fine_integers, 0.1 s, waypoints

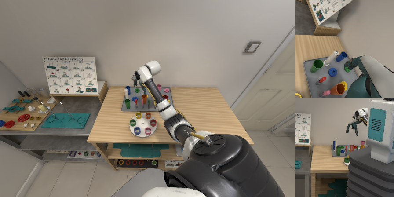R 561 -378 225, 0 0 -100, 100 0 0, 96, tips 15 -12 123, 23 106 124, 6 106 125, -10 40 66, -21 39 60. Base. Head -38 44. Camera 56 -55 718, 56 -43 -70, -61 -79 0
56123,-37780,22487,22168,22229,22,9600,1510,-1227,12300,2327,10555,12428,614,10630,12534,-974,4030,6633,-2105,3890,5996,0,0,0,-6578,7760

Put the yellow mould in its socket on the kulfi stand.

56158,-37828,22436,22233,22177,210,9600,1492,-1200,12307,2312,10562,12425,593,10631,12533,-978,4051,6617,-2061,3888,6000,24,-2027,189,-6577,7760
